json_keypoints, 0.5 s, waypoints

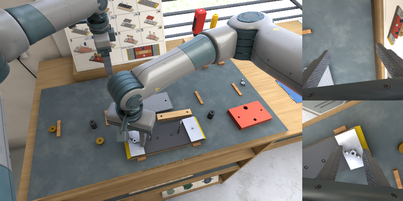R 435 106 61, 0 0 -100, 52 86 0, 46. L 735 141 135, 0 0 -100, 100 0 0, 105. Base. Camera 161 124 632, 59 -16 -79, -26 -96 0
{"right": {"points": [435.0, 106.3, 181.0, 418.2, 78.1, 60.9, 452.3, 134.6, 61.0]}, "left": {"points": [735.2, 140.9, 255.3, 797.7, 140.4, 135.5, 673.1, 140.9, 135.2]}, "base": [0.0, 0.0, 0.000]}

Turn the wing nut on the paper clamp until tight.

{"right": {"points": [436.3, 106.4, 180.9, 437.3, 93.3, 61.0, 434.1, 119.1, 60.9]}, "base": [0.0, 0.1, 0.000]}
